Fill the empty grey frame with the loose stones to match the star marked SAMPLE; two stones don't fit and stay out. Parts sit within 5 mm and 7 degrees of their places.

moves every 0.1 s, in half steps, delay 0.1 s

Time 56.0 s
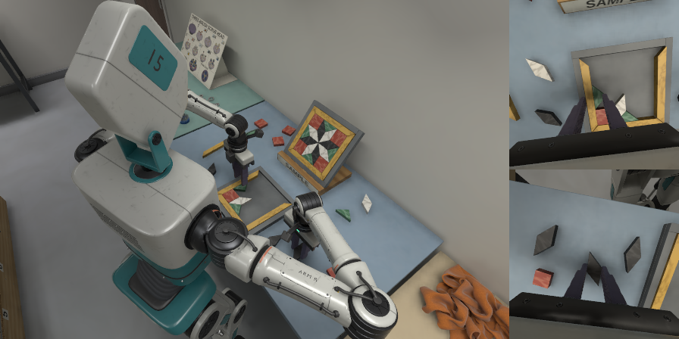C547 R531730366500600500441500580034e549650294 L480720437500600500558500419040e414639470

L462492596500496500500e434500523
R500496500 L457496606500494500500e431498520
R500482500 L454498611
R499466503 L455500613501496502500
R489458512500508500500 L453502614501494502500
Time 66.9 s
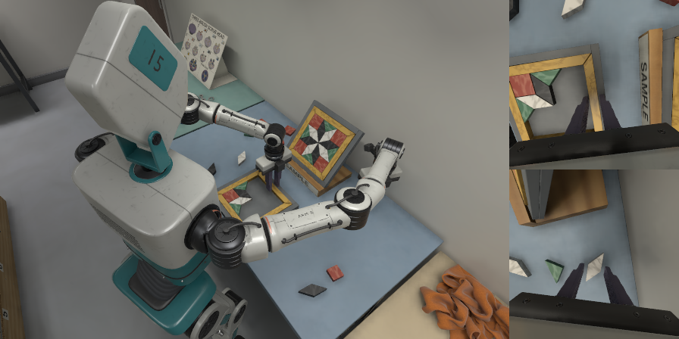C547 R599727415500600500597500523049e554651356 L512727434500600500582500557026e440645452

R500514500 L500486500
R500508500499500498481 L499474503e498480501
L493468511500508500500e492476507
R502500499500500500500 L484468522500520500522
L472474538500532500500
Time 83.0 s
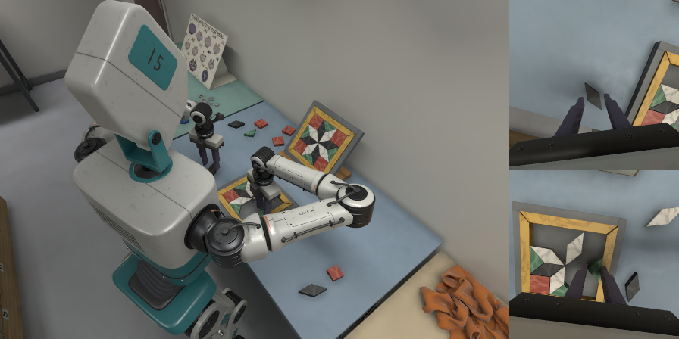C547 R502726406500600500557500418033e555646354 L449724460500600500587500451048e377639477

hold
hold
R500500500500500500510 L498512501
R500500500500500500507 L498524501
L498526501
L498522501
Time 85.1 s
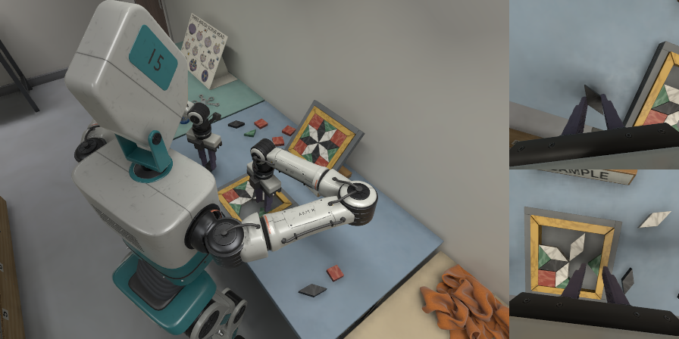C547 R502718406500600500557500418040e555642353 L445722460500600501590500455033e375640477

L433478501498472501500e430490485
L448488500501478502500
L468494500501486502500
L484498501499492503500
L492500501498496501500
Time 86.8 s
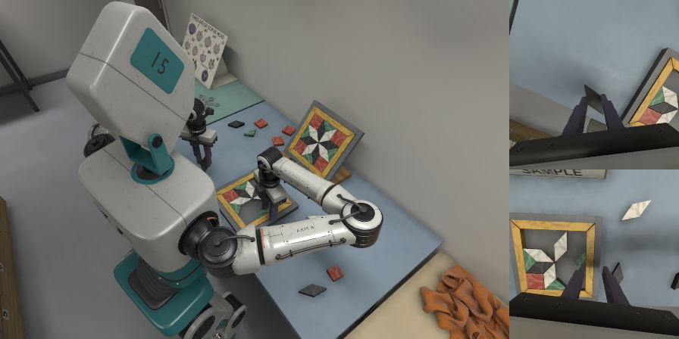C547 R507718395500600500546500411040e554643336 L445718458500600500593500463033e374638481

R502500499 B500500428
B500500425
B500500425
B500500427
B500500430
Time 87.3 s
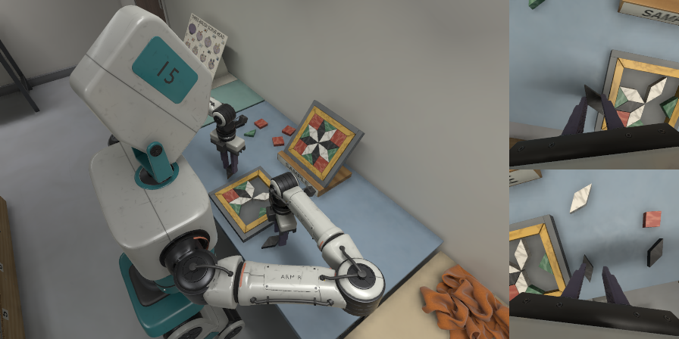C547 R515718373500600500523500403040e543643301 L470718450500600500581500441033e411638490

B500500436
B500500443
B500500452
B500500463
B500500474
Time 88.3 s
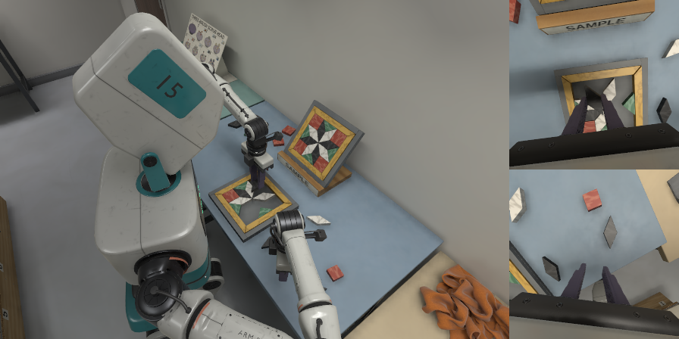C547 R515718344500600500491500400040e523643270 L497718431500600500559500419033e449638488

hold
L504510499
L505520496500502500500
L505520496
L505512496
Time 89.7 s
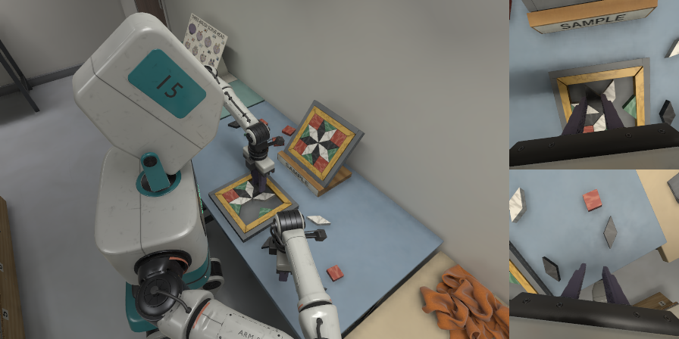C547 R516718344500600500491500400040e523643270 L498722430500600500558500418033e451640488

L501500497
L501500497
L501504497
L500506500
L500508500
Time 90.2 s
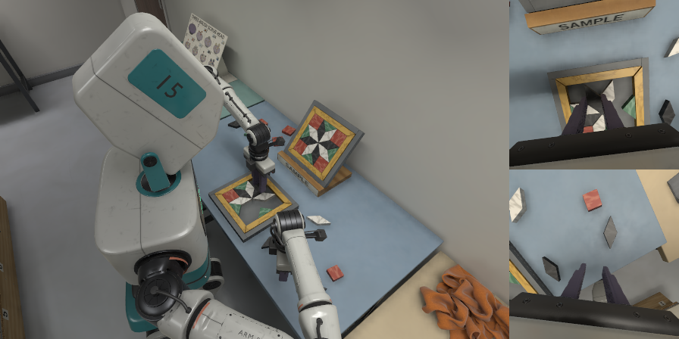C547 R516718344500600500491500400040e523643270 L498723430500600500557500418033e452640487

L499508498
L499508498
L499510496
L499508496
L499504498
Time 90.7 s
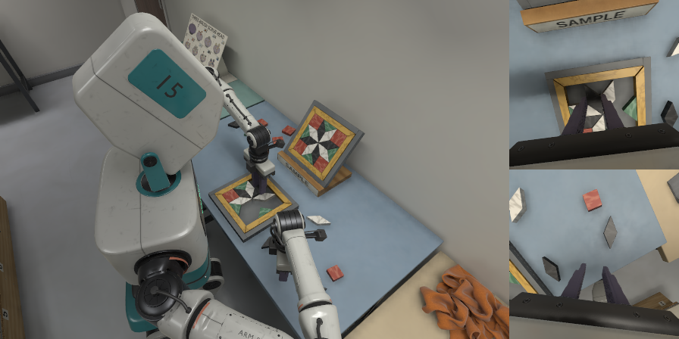C547 R516718344500600500491500400040e523643270 L498725430500600500557500418033e453641487

L500502500
hold
hold
hold
L500500500500502500510
L500500500500502500506
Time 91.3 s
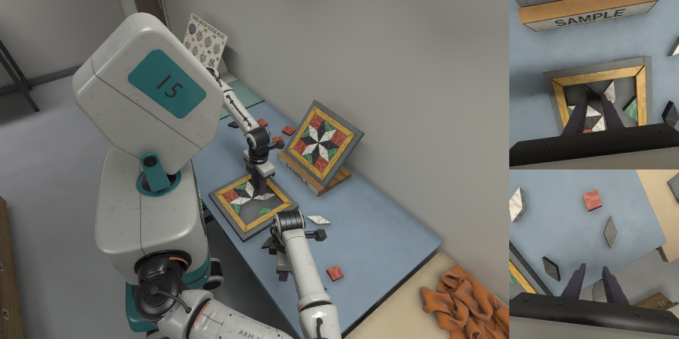C547 R516718344500600500491500400040e523643270 L498726429500600500557500418033e453641487

L500500500500500500500
hold
hold
hold
R508500498500496500500 L500492500
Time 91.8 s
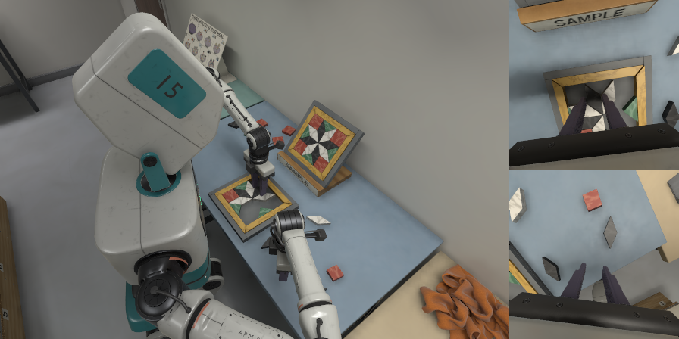C547 R516718344500600500491500400040e523643270 L498726429500600500557500418039e453642487

R520500491500486500500 L500482500
R536500482500474500500 L496474508500502500523
R553500475500462500500 L492470521500504500500
R562502472500456500508 L486474540500506500500
R565504473500454500500 L482482561500510500500
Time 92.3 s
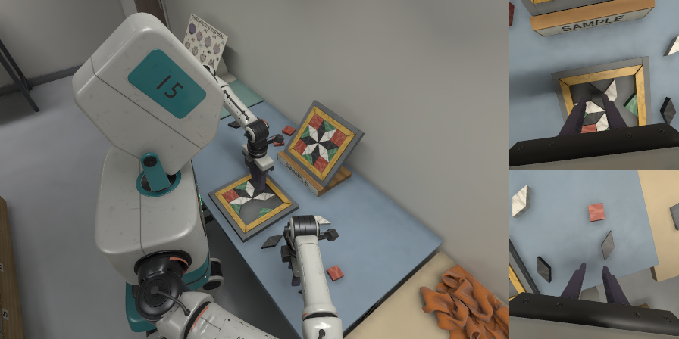C547 R525718340500600500515500401040e521643266 L497720433501600500555500416039e450640488

R557508475499458498500 L480490580500512500500
R544514480499468498500 L481494597500514500500e418508518
R529516486500480500500 L488498605501516502500
R517516493500488500500 L499500608501518502500
R510516497499494498500 L512500608502518499500
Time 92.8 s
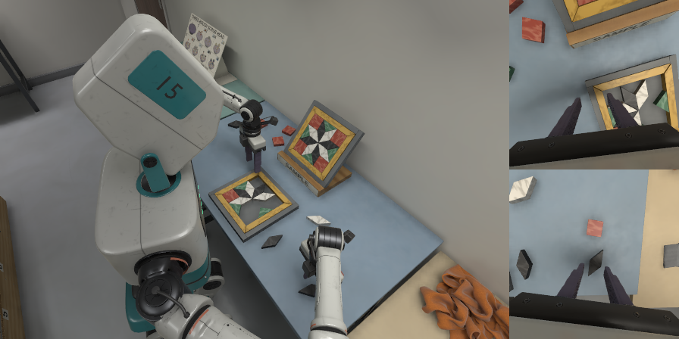C547 R537721335499600500543500410048e519646262 L493718457500600499543499410062e429642494

R506514498499496498500 L522500606502518499500
R502508499 L535500602503518501500
R500504500 L548500598503516501500
L559500590502516499500e549486495
R500502500 L569500583502518499500
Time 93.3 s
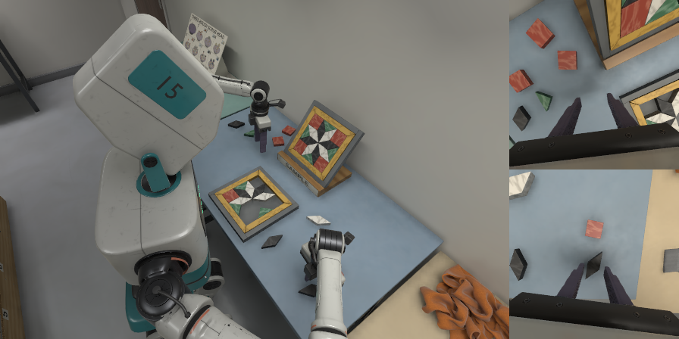C547 R538724334500600500546500411048e519647262 L501718486500600499528499404062e426644494

L572500573504516499500
L567506558504514499500
L558510544503512497500
L545514530501508497500
L531516517502506499500
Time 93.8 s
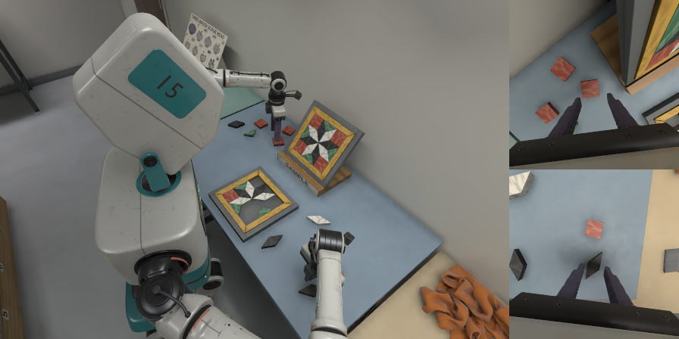C547 R538724334500600500546500411048e520647262 L518719503500600499515499401062e443643491

L520516510
L512516505
L505512503
L503508501
L502506499
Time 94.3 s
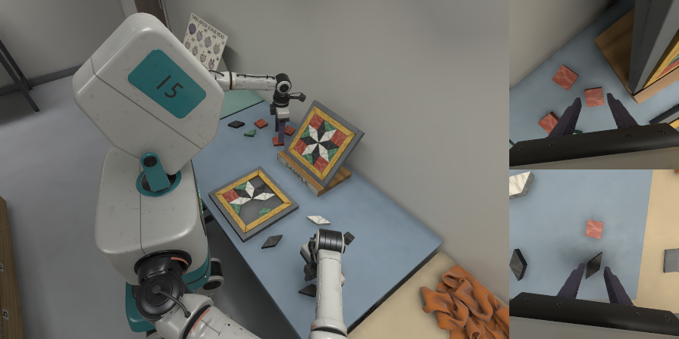C547 R538724334500600500546500411048e519647262 L522723505500600500513500401062e449645489

hold
hold
hold
L498510501
L496522499
L496526499
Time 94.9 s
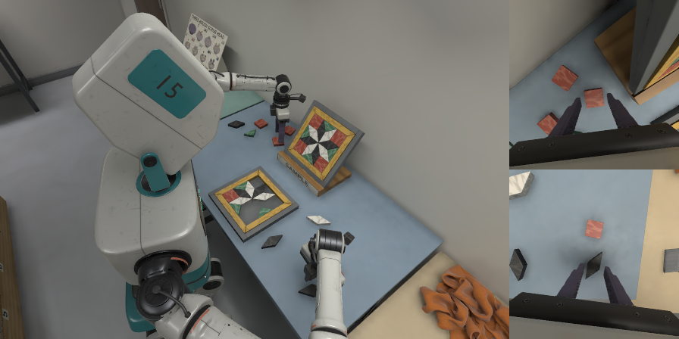C547 R538724334500600500546500411048e520647262 L522724505500600500513500401062e449645489

L497522499
L499514498
L502508499500500500482
hold
hold
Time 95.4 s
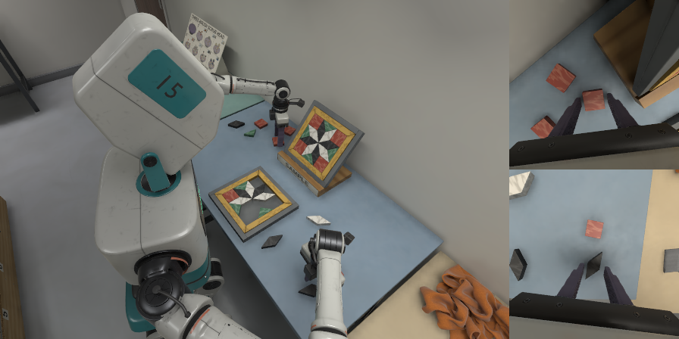C547 R538724334500600500546500411048e519647262 L521729505500600500513500401062e449647489

hold
L498500501500500500494
hold
L500496500
L500482500e496486499
L497466499e494482502
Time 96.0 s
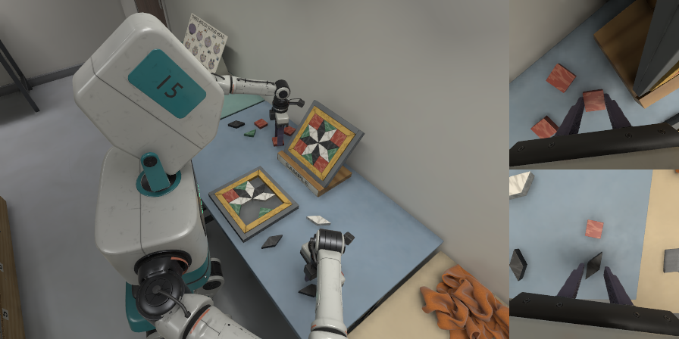C547 R538724334500600500546500411048e519647262 L521729505500600500513500401048e449647489

L486456490500506500500e479480507
L470456480500512500500
L452466463500520500500
L442478445498526501500
L439488421498532501500
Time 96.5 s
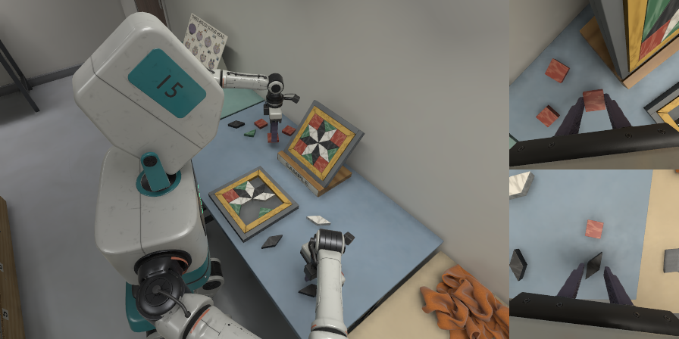C547 R538724334500600500546500411048e519647262 L513719498501600501501501400048e440643492

L445494400498538501500
L457498388499540503500
L473498383499540503500e506492498
L489500380499540503500e530488495
L501500378499538503500e553488489
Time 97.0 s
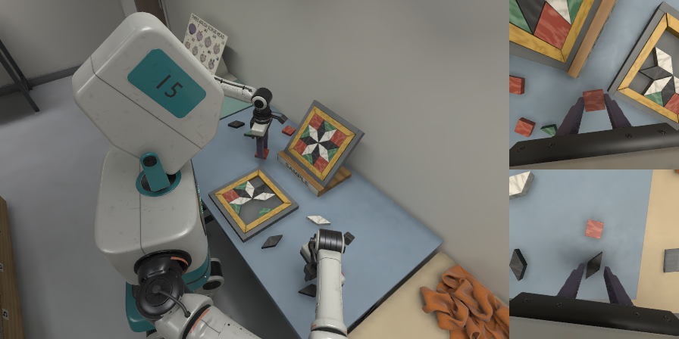C547 R538724334500600500546500411048e519647262 L502717470501600501466501406048e430643494

L511500377498538501500e570486482
L520500378498540501500e581484476
L525500381498540501500e590486467
L528500384498538501500e590488460
L528504398498534501500e583494457
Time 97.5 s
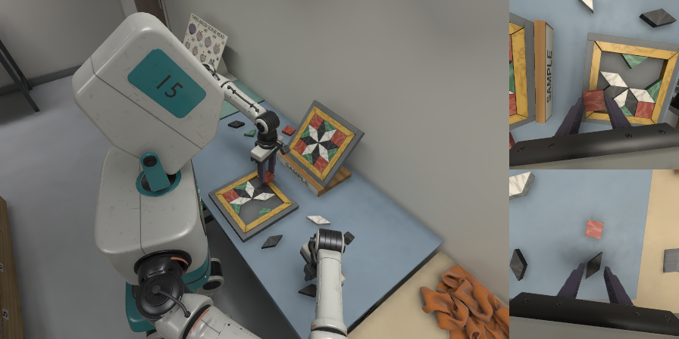C547 R538724334500600500546500411048e520647262 L506718436500600501433501425048e450639488

L527506416497528499500e570498456
L520510437497522499500e548500468
L515512455499516498500
L510512472500510500500
L506510486
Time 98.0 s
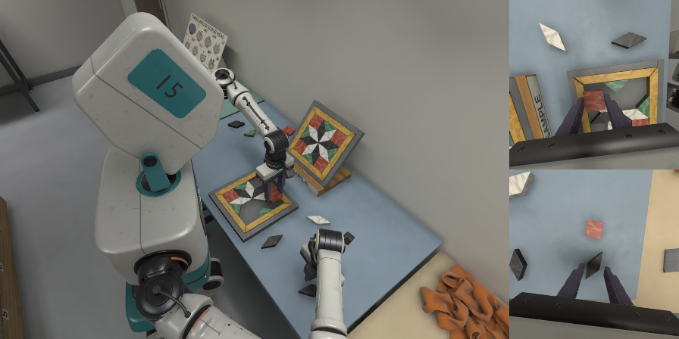C547 R538724334500600500546500411048e520647262 L512720417500600501419500442048e468638477

L504508492497502499500
hold
L500502500500500500500
hold
hold
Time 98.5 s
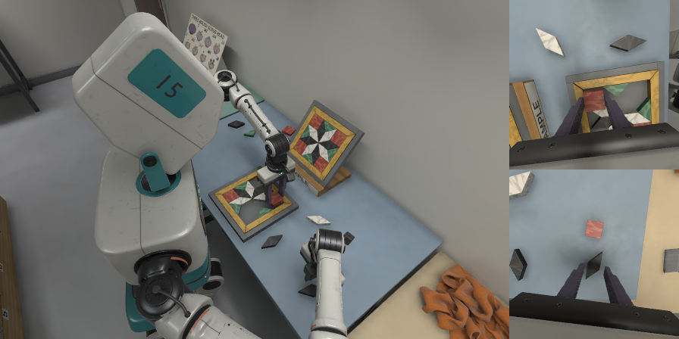C547 R538724334500600500546500411048e519647262 L513722416500600500418500443048e470639476

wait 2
L500500500
L501502497
L503504497
hold
L500504500500498500500
L500506500
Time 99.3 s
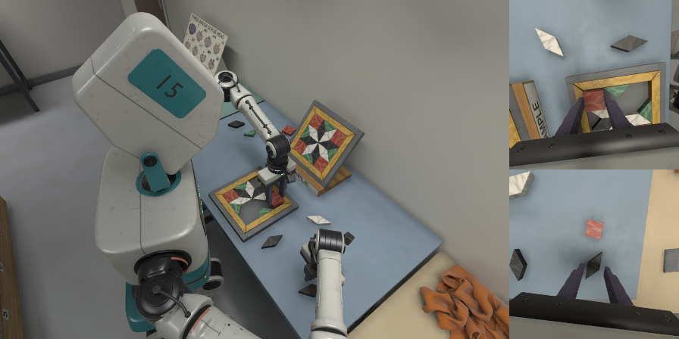C547 R538724334500600500546500411048e519647262 L513723416500600500418500443048e471639475

L500508500
L500508500
L500508500
L500508500
L500508500
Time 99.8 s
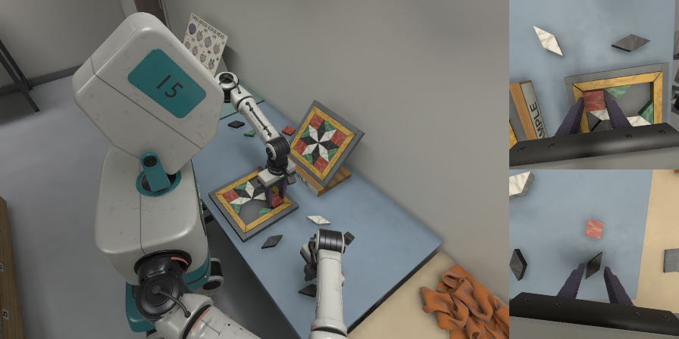C547 R538724334500600500546500411048e520647262 L513725416500600500418500442048e471641475

hold
hold
L500500500
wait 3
R500512500 L500500500500500500510
R498522501 L500500500500500500506
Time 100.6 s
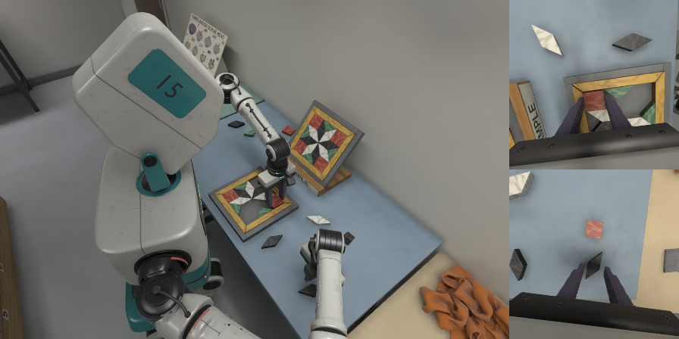C547 R538724334500600500546500411048e520647262 L513726416500600500418500442048e471641475

R498524501
R498522501
R500516500
R500508500500500500482 L500498500
R500502500 L500488500
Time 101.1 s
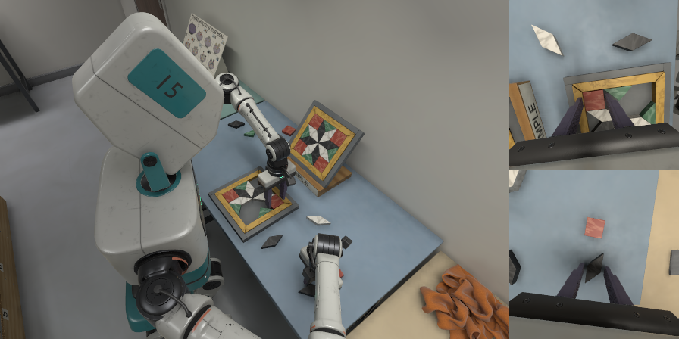C547 R538729334500600500546500411048e520649263 L513726416500600500418500442054e471641475

L499476503
L492470513500494500500
L483470531499484498509
L473478553497474499500
R500500500500500500494 L467486574497466499500e425492547
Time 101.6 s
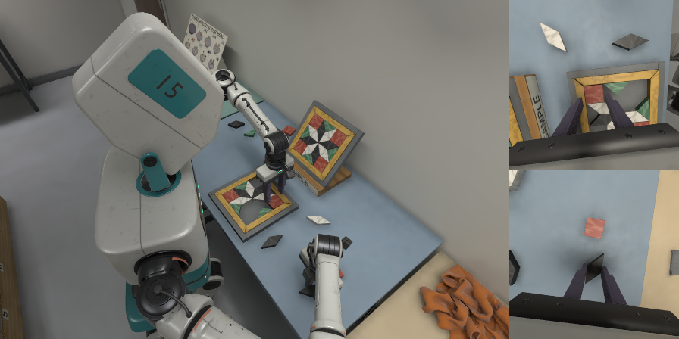C547 R538730334500600500546500411034e520649263 L511720419501600500422501438054e467639479

L462492592497456499500
R500496500 L462496605497450497500
R500482500e499488498 L467498614499448496500
R499466503500502500500 L477500617499448496500
R493458517500504500500 L487502618499448496500
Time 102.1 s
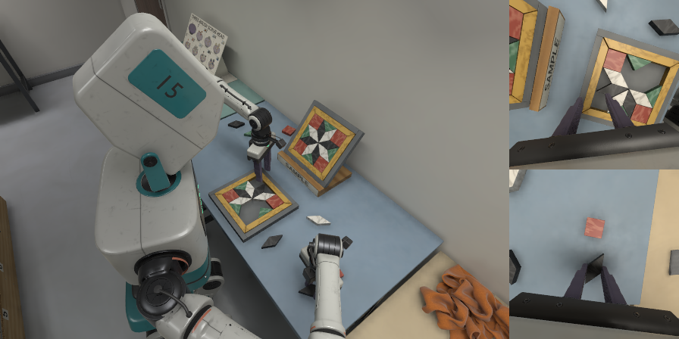C547 R538728334500600500546500411034e520649263 L502718445505600498454500411054e440640492

R484458535500508500500 L496502619499448496500
R474466557500514500500 L509500619501448496500
R466478576500518500500e528480569 L519500618503448497500
R457490596500522500500 L533500615503448497500e502500499
R451494610500526500500 L544498612503448495500e518488498
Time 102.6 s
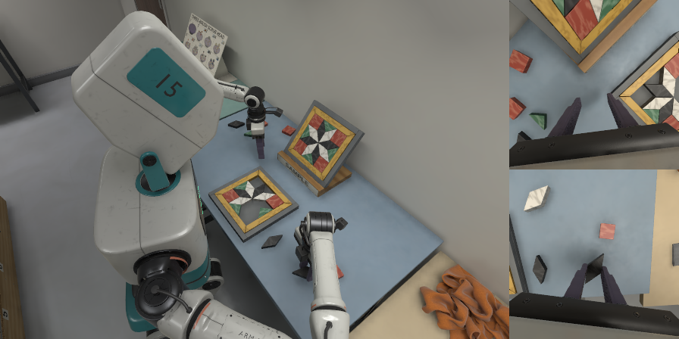C547 R532719346500600500536500407034e524644272 L502718478509600500503500400063e423645495

R449496615500526500500 L557498606503448495500e543490497
R448500613503526501500 L566500601503448495500e561496493
R448500613503528501500 L574500594504448494500e572492487
R448500613502528499500 L578500586506450494500
R449498615502526499500 L574502573505454496500
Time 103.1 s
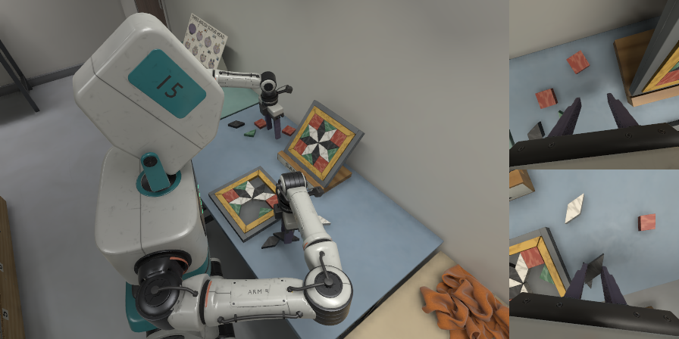C547 R518718377499600499512499401034e529642304 L517718507512599506551499414063e435643493

R450500613502526499500 L567506558505462496500
R454504599502524499500 L556510543505472496500
R462506584502520499500 L541514529503480497500
R472510564502514499500 L528516514504488499500
R481512544502510499500 L517516507504494499500
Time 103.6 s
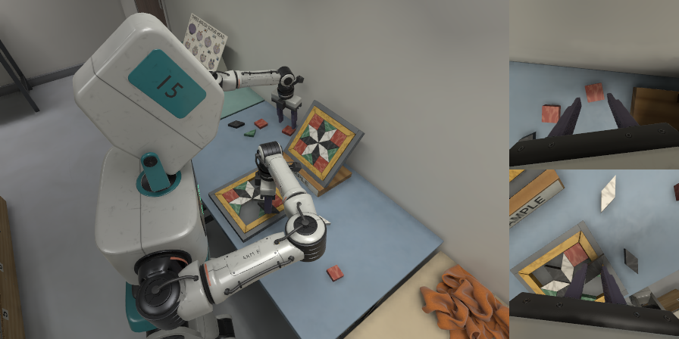C547 R505719406500600499488499401034e522643334 L533720522511599512577500436063e456645486

R490512526502506499500 L510514505
R494510514502504499500 L505510503
R496508508 L502506499500498500500
R499506504 L502504499
hold
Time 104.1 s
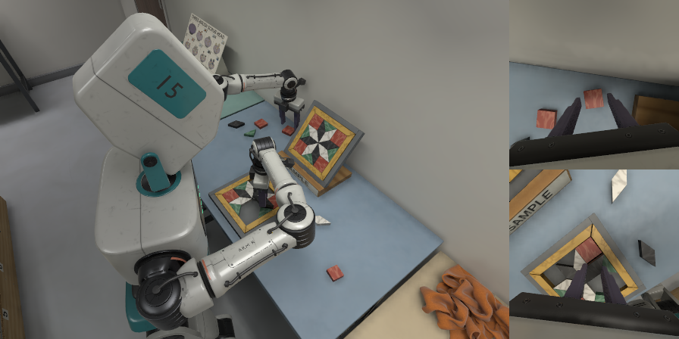C547 R502721413500600500482500402034e519645341 L535723523511598514578500438063e460647484

R502502499
hold
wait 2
R500500500
R498502501
R496506499
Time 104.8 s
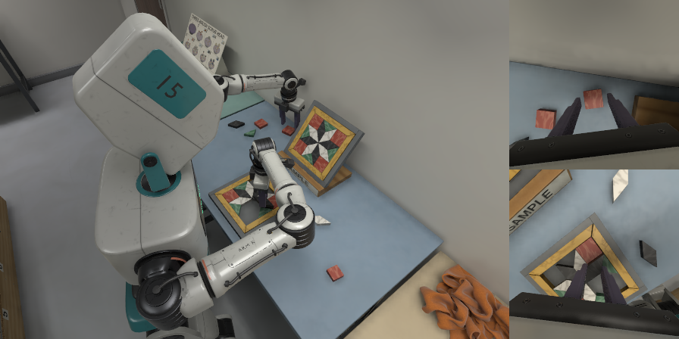C547 R502722413500600500483500402034e519646341 L535723523510599514579500439063e460647484

R497508499
R500508500
R501508502
R500508500
R500508500
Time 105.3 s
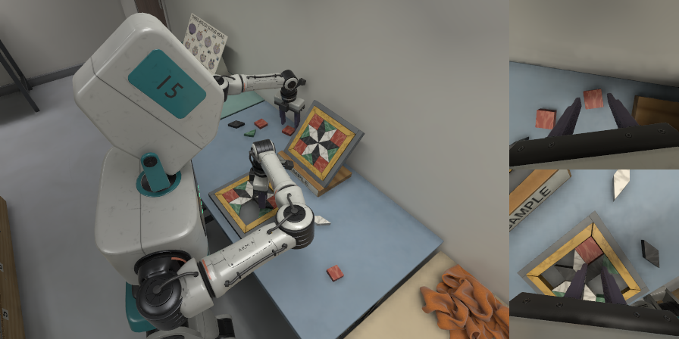C547 R502725413500600500483500402034e519647341 L535723523510599514579500439063e460647484

R500508500
hold
R500502500
hold
hold
hold
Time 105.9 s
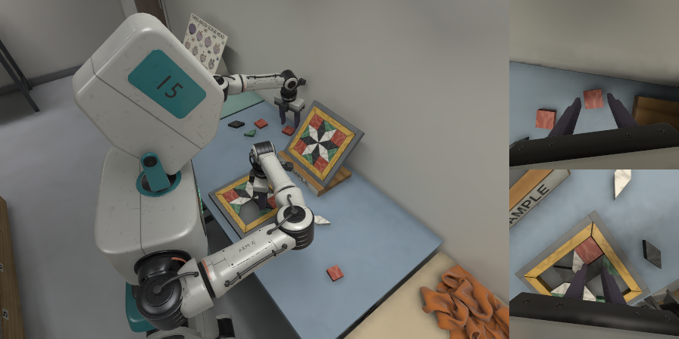C547 R502726413500600500483500402034e519648341 L535723523510599514579500439063e460647484

R500500500500500500510 L497512499500502500500
R500500500500500500506 L494522500
L494524502
L498522501
L500516500
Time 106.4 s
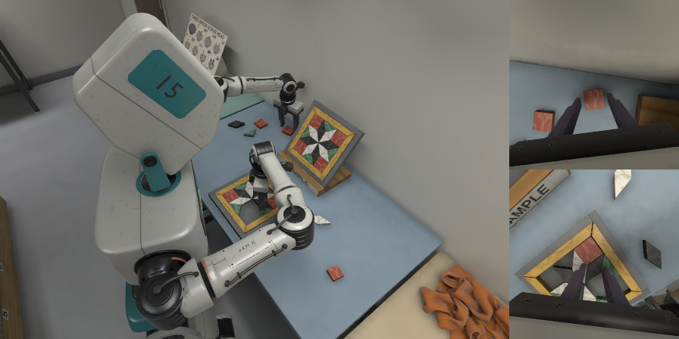C547 R502726413500600500483500402041e519648341 L534728524510599514578500438063e460649484

R500498500 L500508500500500500481
R500488500
R499476498
R504470486500496500500
R507470470500494500509
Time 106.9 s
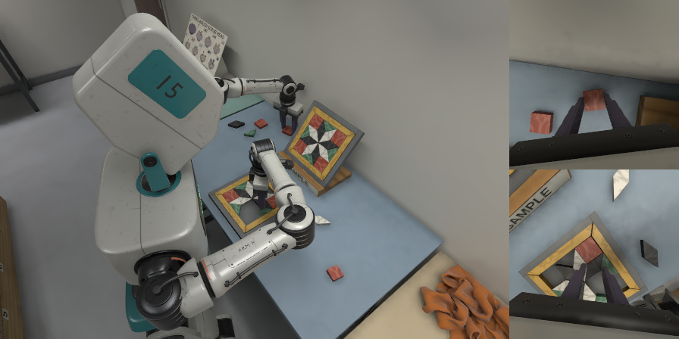C547 R501723413500600500483500401040e519646341 L535729523511599513578500438048e460650484

R511478450500492500500
R516486432500490500500 L500500500500500500494
R521492415500486500500
R522496405498484501500 L500498500
R522498398498482501500 L500484500
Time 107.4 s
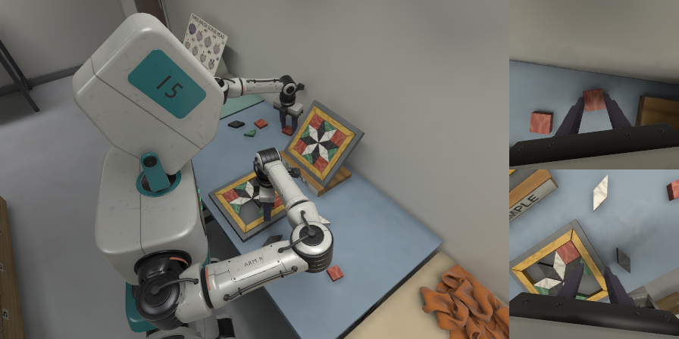C547 R506718395501600501493501400049e526642325 L535729523511599514578500438048e460650484

R524500398498482501500 L497466497
R524500398498484501500 L486454488e469468514
R522500400498484501500 L470454480500502500500e449464523
R519502410498484501500 L450466463500504500500e428472532
R516502426496488501500 L437480447498506501500
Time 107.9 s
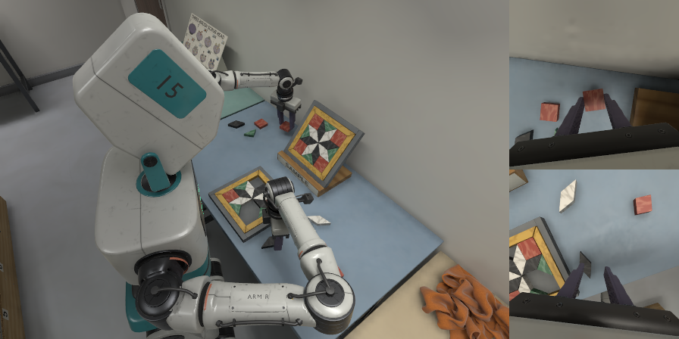C547 R512718368500600501510501400049e529641297 L530720520511598514578500437048e453644487

R511500444496492501500 L427490429498506501500
R510500459498494501500 L422494416498506501500
R507500475500496500500 L425496404498508501500
R504500486 L431498398498508501500
R502500493498498501500 L440502393499508503500
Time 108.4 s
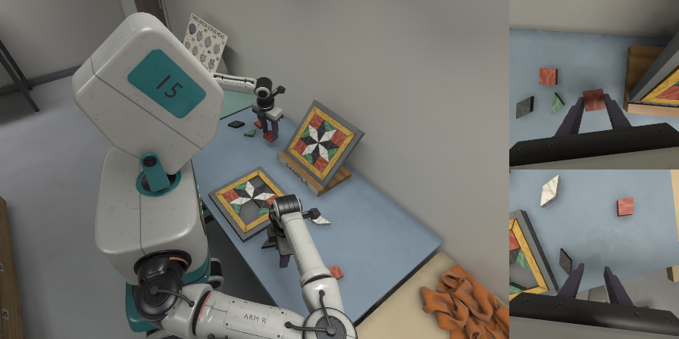C547 R515718356500600501516501401049e527642282 L510717498513598514573500432048e429643494

L445502389499508503500
L453500387496508501500e485494499
L457500386496508501500e500494500
L464500383499508503500e525492498
L468502380499506503500
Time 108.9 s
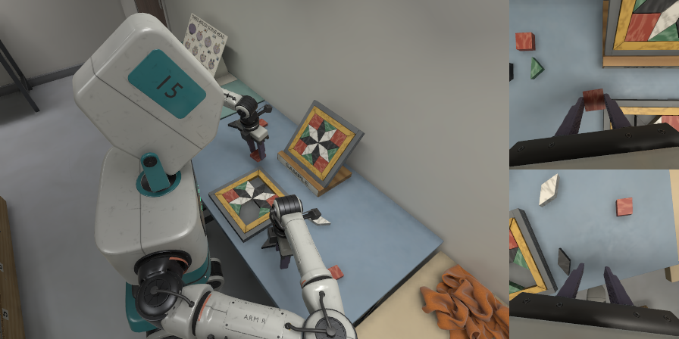C547 R515717355500600500517500401049e527642281 L496717467514598512568500427048e421644495

L474500380498506501500
L478500379498508501500
L482502378498508501500
L485500377498508501500e618474462
L487500376499508503500e630470446
